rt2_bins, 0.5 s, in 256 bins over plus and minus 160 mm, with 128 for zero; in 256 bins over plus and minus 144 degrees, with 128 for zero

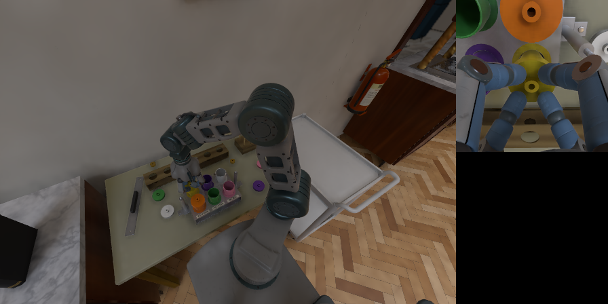R 405 76 126, 0 1 -100, 72 69 1, 25, tips 0 -22 157, 22 0 157, 0 22 157, -22 0 157. Base. Camera 5 124 752, 57 -32 -76, -49 -87 0

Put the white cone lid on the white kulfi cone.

0 128 128 145 128 128 128 214 128 129 128 129 128 128 128 130 129 129 128 128 128 128 128
